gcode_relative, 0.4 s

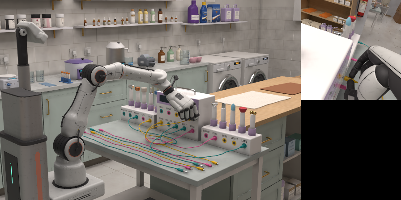R 734 -176 119, 37 1 -93, -1 -100 -2, 0, tips 24 52 154, 26 78 157, 9 64 90, -14 61 80, -31 59 73. Base. Camera -1010 -1598 746, 69 69 -22, 70 -71 0

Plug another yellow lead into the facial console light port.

G91 G1 X3.3 Y0.4 Z0.4 A0.0 B0.0 C0.0 S0.1
M100 (little) 0.1 1.0 0.6
